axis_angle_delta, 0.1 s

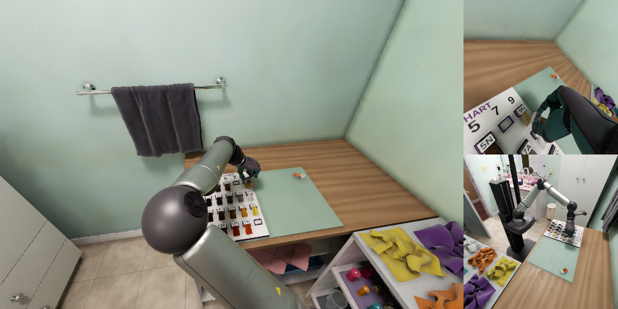R 583 39 86, 0 0 -100, 41 -91 0, 9, tips 15 29 124, 15 62 125, 7 45 63, -10 43 56, -22 42 51. Base. Camera 29 149 639, 79 -6 -61, -7 -100 0

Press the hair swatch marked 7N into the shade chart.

position: 2.4 3.7 -1.2; rotation: 0.01 0.00 -1.00 15.9; gripper: 0.0; thumb: 0.1 1.5 -0.5; index: 0.2 -1.6 -0.5; middle: 0.0 0.0 0.0; ring: 0.0 0.0 0.0; little: 0.0 0.0 0.0
